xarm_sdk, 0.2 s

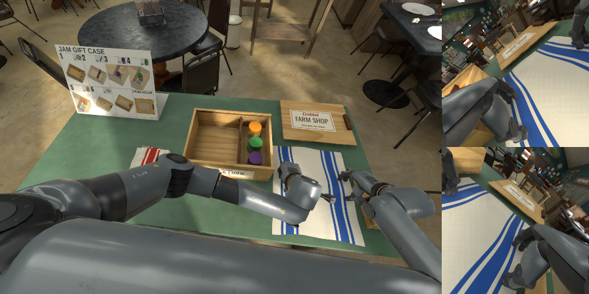R 403 -430 16, 1 0 -100, 100 0 1, 60, tips 17 8 123, 27 84 125, 6 84 124, -13 40 67. L 402 -208 16, 2 0 -100, -100 2 -2, 60, tips 16 -9 123, 27 -85 124, 6 -85 124, -13 -40 66. Base. Head 8 58. Camera 116 11 666, 53 7 -85, 14 -99 0
right.set_servo_cartesian([403.2, -430.3, 16.3, 179.6, -0.1, 90.2])
right.set_gripper_position(531)
right.move_thumb(16.6, 7.8, 123.5)
right.move_index(27.0, 84.4, 125.0)
right.move_middle(5.6, 84.2, 124.2)
right.move_ring(-13.1, 40.3, 66.9)
left.set_servo_cartesian([402.3, -208.5, 16.2, -179.0, -0.1, -90.9])
left.set_gripper_position(529)
left.move_thumb(16.4, -8.8, 123.1)
left.move_index(27.1, -85.0, 124.3)
left.move_middle(5.6, -85.1, 124.2)
left.move_ring(-13.1, -40.1, 66.4)
base.move(0.0, 0.0, 0.0)
head.move(7.9, 58.0)

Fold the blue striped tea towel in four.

right.set_servo_cartesian([402.0, -430.6, 11.1, 179.9, -0.3, 90.1])
right.set_gripper_position(532)
right.move_thumb(17.0, 8.3, 123.6)
right.move_index(27.0, 85.4, 124.0)
right.move_middle(5.6, 86.3, 124.2)
right.move_ring(-13.3, 40.2, 66.9)
left.set_servo_cartesian([403.5, -208.2, 11.2, -178.9, 0.1, -91.0])
left.set_gripper_position(537)
left.move_thumb(17.0, -8.0, 123.2)
left.move_index(27.1, -85.2, 124.3)
left.move_middle(5.6, -85.3, 124.2)
left.move_ring(-13.4, -39.8, 66.6)
